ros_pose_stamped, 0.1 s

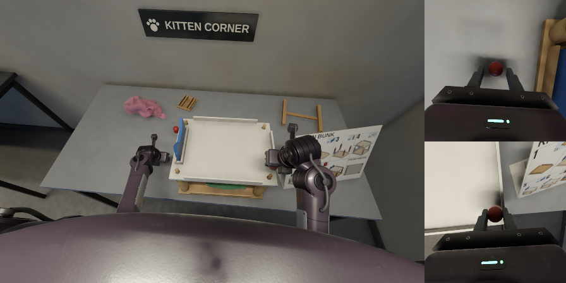R 400 -194 302, 26 0 -97, 0 -100 0, 32. L 504 313 36, 34 0 -94, 0 -100 0, 51. Base. Camera 122 7 879, 52 5 -85, 10 -100 0
right_pose: {position: {x: 0.4003, y: -0.1938, z: 0.3024}, orientation: {x: 0.992, y: -0.002, z: 0.130, w: 0.002}}
right_gripper: {position: 0.0318}
left_pose: {position: {x: 0.5042, y: 0.3130, z: 0.0358}, orientation: {x: 0.985, y: -0.001, z: 0.175, w: 0.000}}
left_gripper: {position: 0.0506}
base: {forward: 0.0000, left: 0.0000, turn_left: 0.000}

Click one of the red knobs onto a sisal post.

right_pose: {position: {x: 0.4001, y: -0.1941, z: 0.3024}, orientation: {x: 0.992, y: -0.002, z: 0.130, w: 0.002}}
right_gripper: {position: 0.0000}
left_pose: {position: {x: 0.5072, y: 0.3126, z: 0.0238}, orientation: {x: 0.985, y: -0.001, z: 0.175, w: 0.000}}
